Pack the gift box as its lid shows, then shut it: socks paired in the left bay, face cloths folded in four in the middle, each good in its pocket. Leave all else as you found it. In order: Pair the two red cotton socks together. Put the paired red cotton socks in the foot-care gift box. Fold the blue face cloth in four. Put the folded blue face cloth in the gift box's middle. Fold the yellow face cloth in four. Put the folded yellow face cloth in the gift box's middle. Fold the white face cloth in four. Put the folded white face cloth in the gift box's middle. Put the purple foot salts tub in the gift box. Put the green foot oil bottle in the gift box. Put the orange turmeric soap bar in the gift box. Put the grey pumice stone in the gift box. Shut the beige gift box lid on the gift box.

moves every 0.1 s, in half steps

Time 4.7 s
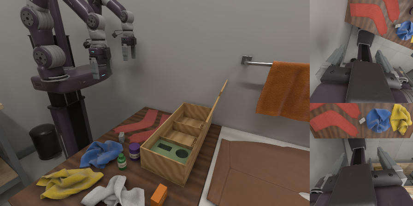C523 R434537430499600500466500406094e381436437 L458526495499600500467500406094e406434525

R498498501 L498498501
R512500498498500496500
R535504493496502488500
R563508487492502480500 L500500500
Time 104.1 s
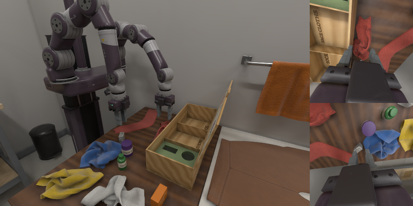C523 R455589407500600501454501411029e441464413 L509595428500600500413500549056e475489465

R503482462498466501500 L477522490
R506484463498466501500 L478528489500500500504
R506484463498466501500 L480532488
R507484462500466500504 L480534488500500500503
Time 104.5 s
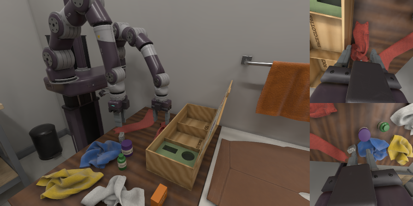C523 R456586400500600500474500403029e438463408 L506600426500600500413500549060e474492463

R510484463499468498500 L481536490
R508486464499470498500 L484532490
R506488472498474501500 L486524491
R504492482498482501500 L489516497
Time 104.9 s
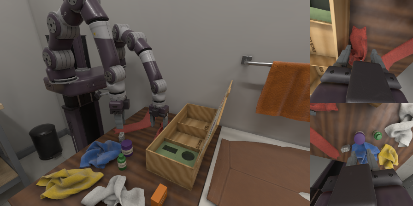C523 R459584392500600500498500400033e436462404 L502607423500600501413500549063e473498460

R501494493 L493508499
hold
R499498503500500500500
hold
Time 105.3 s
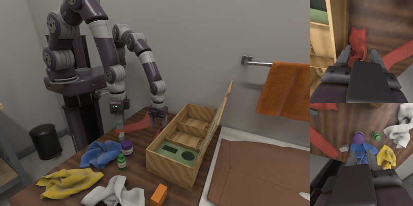C523 R459583391500600500500500400033e435461404 L502608423500600501413500549063e473499459

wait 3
L499498503
R500500504
hold
hold
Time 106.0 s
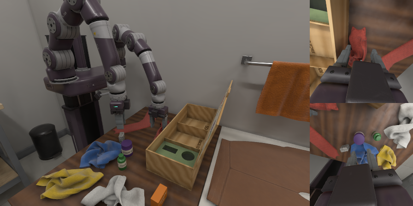C523 R459583392500600500500500400033e436462404 L502608423500600501413500549063e473498459

hold
L501506506
L503516510498502501503
L505526513
L506532515
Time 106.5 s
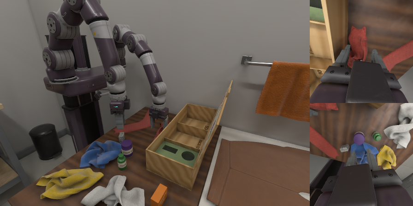C523 R459583392500600500500500400033e436462404 L502611424500600500413500550066e474501460

L504534516
L503534514
L503534510
L501536506
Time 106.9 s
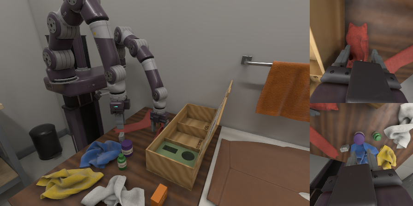C523 R459583392500600500500500400033e436462404 L503618427499600500413499550066e476507460

L500528504
L499518503
L498508501
L498502501
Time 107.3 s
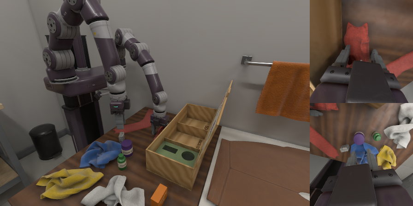C523 R459583392500600500500500400033e436462404 L503624427500600500413500550066e476511460

hold
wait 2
L499500503
L499502503
L498504501
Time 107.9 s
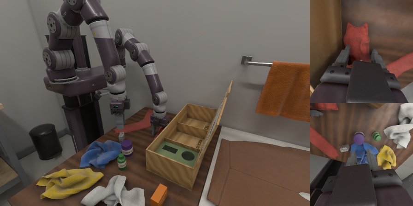C523 R459583392500600500500500400033e436462404 L503624428500600500413500550066e476511460

L498504501
L498504501
hold
L499502503
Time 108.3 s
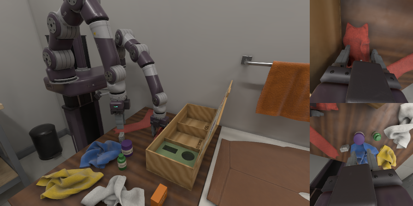C523 R459583392500600500500500400033e436462404 L503625427500600500413500550066e476512459

L499504503
L498504501
L498502501
hold
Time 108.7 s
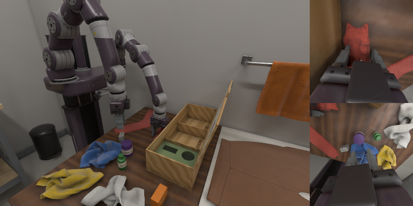C523 R459583392500600500500500400033e436462404 L504626427500600500413500550066e476513459

L499502503
hold
hold
L499502503500500500493
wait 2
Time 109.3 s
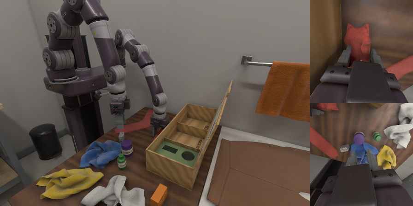C523 R459583392500600500500500400033e436462404 L504626427500600499413501550059e476513459

L497502504501500502497
hold
L496504505
L496504505500500500493
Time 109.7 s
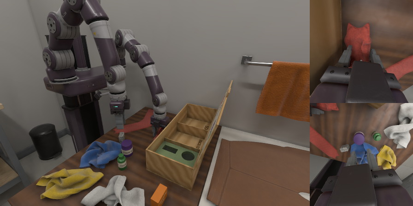C523 R459583392500600500500500400033e436462404 L504626427500600499413501550049e476513459

hold
hold
hold
L496504505501500502493
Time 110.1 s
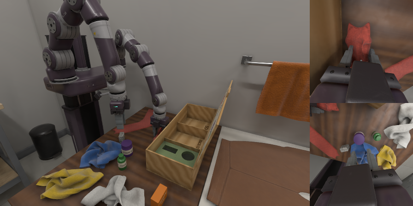C523 R459583392500600500500500400033e436462404 L504626427501600499413501550043e476512459

hold
hold
hold
L496502505501500502492
L496504505
